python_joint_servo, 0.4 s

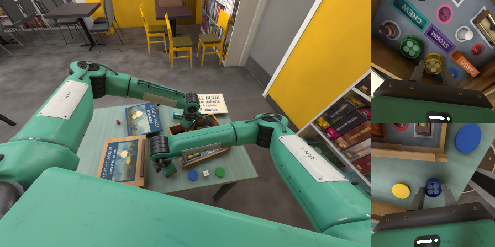R joints 70 -5 -103 105 -112 85 -27, 321 149 31, 0 0 -100, -65 -76 0, 41. L joints 87 26 -111 98 83 -68 -42, 556 88 41, 0 0 -100, -90 43 0, 41. Torso joints 662. Base. Camera 130 18 647, 61 14 -78, 22 -98 0
right.servo_j([1.225, -0.079, -1.799, 1.832, -1.961, 1.475, -0.463])
right.gripper.move(0.041)
left.servo_j([1.511, 0.456, -1.942, 1.709, 1.454, -1.185, -0.729])
left.gripper.move(0.041)
torso.move(0.662)
base.move(0.000, 0.000, 0.000)

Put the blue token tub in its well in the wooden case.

right.servo_j([1.226, -0.080, -1.799, 1.831, -1.958, 1.478, -0.463])
right.gripper.move(0.039)
left.servo_j([1.504, 0.454, -1.944, 1.703, 1.449, -1.181, -0.730])
left.gripper.move(0.039)
